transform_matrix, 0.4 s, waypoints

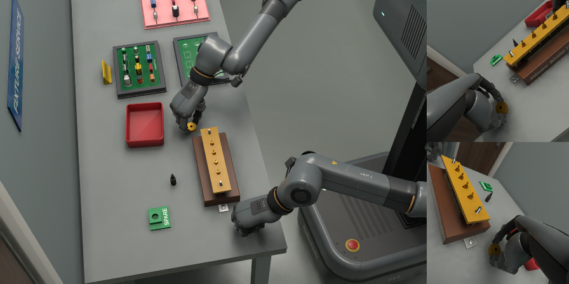R 611 -122 17, 3 1 -100, 88 47 3, 9, tips 15 28 123, 25 65 125, 6 44 66, -13 42 57. L 556 217 17, 4 0 -100, -98 18 -4, 10, tips 15 -27 123, 25 -63 124, 6 -45 64, -13 -42 57. Camera 786 832 1265, -14 -57 -81, -96 28 -3
right matrix: -0.465 0.885 0.030 0.611 0.885 0.465 0.007 -0.122 -0.008 0.030 -1.000 0.017; gripper: 0.009; thumb: 0.015 0.028 0.123; index: 0.025 0.065 0.125; middle: 0.006 0.044 0.066; ring: -0.013 0.042 0.057
left matrix: -0.176 -0.984 0.036 0.556 -0.984 0.176 -0.004 0.217 -0.003 -0.036 -0.999 0.017; gripper: 0.010; thumb: 0.015 -0.027 0.123; index: 0.025 -0.063 0.124; middle: 0.006 -0.045 0.064; ring: -0.013 -0.042 0.057

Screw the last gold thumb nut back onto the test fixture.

right matrix: -0.550 0.834 0.032 0.608 0.835 0.550 0.010 -0.114 -0.009 0.032 -0.999 0.096; gripper: 0.000; thumb: 0.021 0.046 0.117; index: 0.023 0.047 0.118; middle: 0.006 0.045 0.064
left matrix: -0.176 -0.984 0.039 0.564 -0.984 0.176 -0.004 0.202 -0.003 -0.039 -0.999 0.103; gripper: 0.000; thumb: 0.021 -0.047 0.117; index: 0.023 -0.045 0.118; ring: -0.013 -0.043 0.057
